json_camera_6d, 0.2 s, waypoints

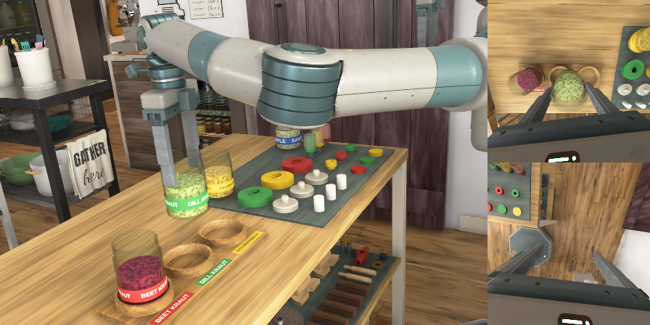R 585 -363 1590, 10 94 34, 53 -34 78, 128. L -120 14 974, 10 93 34, 40 -35 85, 85. Base. Camera 532, -10 -94 -34
{"right": {"position": [0.585, -0.363, 1.590], "rotation": [-0.843, -0.099, 0.529, 0.529, -0.336, 0.779], "gripper": 0.128}, "left": {"position": [-0.120, 0.014, 0.974], "rotation": [-0.911, -0.051, 0.409, 0.400, -0.352, 0.846], "gripper": 0.085}, "base": [0.000, 0.000, 0.000]}

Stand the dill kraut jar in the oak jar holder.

{"right": {"position": [0.585, -0.363, 1.590], "rotation": [-0.843, -0.099, 0.529, 0.529, -0.336, 0.779], "gripper": 0.128}, "left": {"position": [-0.125, 0.080, 0.960], "rotation": [-0.911, -0.050, 0.409, 0.400, -0.347, 0.848], "gripper": 0.076}, "base": [0.000, 0.000, 0.000]}
